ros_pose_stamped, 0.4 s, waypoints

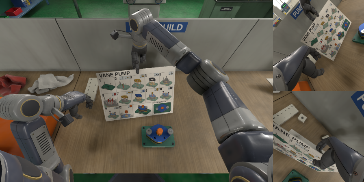R 573 -1 269, -47 -7 -88, 87 12 -47, 41, tips 15 20 124, 24 76 125, 6 77 125, -10 41 63, -22 39 57. L 354 225 233, 0 0 -100, -90 43 0, 39, tips 15 -20 124, 24 -74 126, 6 -73 126, -10 -40 66, -21 -39 60. Base. Head 0 53. Camera 108 1 706, 60 0 -80, 0 -100 0
right_pose: {position: {x: 0.5726, y: -0.0012, z: 0.2691}, orientation: {x: -0.639, y: -0.730, z: 0.186, w: 0.159}}
right_gripper: {position: 0.0409}
right_thumb: {thumb_x: 0.0151, thumb_y: 0.0203, thumb_z: 0.1244}
right_index: {index_x: 0.0240, index_y: 0.0758, index_z: 0.1248}
right_middle: {middle_x: 0.0063, middle_y: 0.0766, middle_z: 0.1251}
right_ring: {ring_x: -0.0100, ring_y: 0.0406, ring_z: 0.0633}
right_little: {little_x: -0.0217, little_y: 0.0392, little_z: 0.0566}
left_pose: {position: {x: 0.3539, y: 0.2254, z: 0.2333}, orientation: {x: -0.536, y: 0.844, z: -0.002, w: 0.001}}
left_gripper: {position: 0.0387}
left_thumb: {thumb_x: 0.0146, thumb_y: -0.0199, thumb_z: 0.1243}
left_index: {index_x: 0.0239, index_y: -0.0737, index_z: 0.1256}
left_middle: {middle_x: 0.0061, middle_y: -0.0734, middle_z: 0.1257}
left_ring: {ring_x: -0.0099, ring_y: -0.0398, ring_z: 0.0658}
left_little: {little_x: -0.0210, little_y: -0.0391, little_z: 0.0597}
base: {forward: 0.0000, left: 0.0000, turn_left: 0.000}
head: {pan: -0.001, tilt: 0.926}

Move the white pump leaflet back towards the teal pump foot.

right_pose: {position: {x: 0.5826, y: -0.0212, z: 0.3291}, orientation: {x: -0.641, y: -0.728, z: 0.184, w: 0.159}}
right_gripper: {position: 0.0403}
right_thumb: {thumb_x: 0.0152, thumb_y: 0.0197, thumb_z: 0.1249}
right_index: {index_x: 0.0240, index_y: 0.0750, index_z: 0.1247}
right_middle: {middle_x: 0.0063, middle_y: 0.0741, middle_z: 0.1249}
right_ring: {ring_x: -0.0100, ring_y: 0.0412, ring_z: 0.0644}
right_little: {little_x: -0.0207, little_y: 0.0394, little_z: 0.0598}
left_pose: {position: {x: 0.3541, y: 0.2256, z: 0.2332}, orientation: {x: -0.532, y: 0.846, z: 0.002, w: -0.001}}
left_gripper: {position: 0.0386}
left_thumb: {thumb_x: 0.0148, thumb_y: -0.0200, thumb_z: 0.1243}
left_index: {index_x: 0.0236, index_y: -0.0743, index_z: 0.1260}
left_ring: {ring_x: -0.0099, ring_y: -0.0397, ring_z: 0.0658}
left_little: {little_x: -0.0207, little_y: -0.0392, little_z: 0.0598}
base: {forward: -0.0004, left: 0.0002, turn_left: 0.000}
